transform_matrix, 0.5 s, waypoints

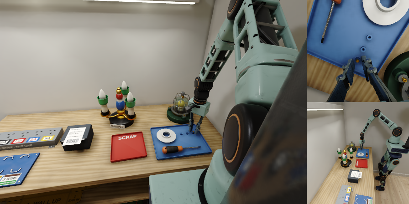R 496 -139 35, 0 0 -100, 74 67 0, 22. Base. Camera -87 187 580, 85 -13 -51, -14 -99 2
matrix: -0.674 0.738 0.003 0.496 0.738 0.674 -0.004 -0.139 -0.005 -0.001 -1.000 0.035; gripper: 0.022
base: 0.000 0.000 0.000

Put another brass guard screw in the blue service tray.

matrix: -0.429 0.903 0.004 0.510 0.903 0.429 -0.005 -0.136 -0.006 0.001 -1.000 0.069
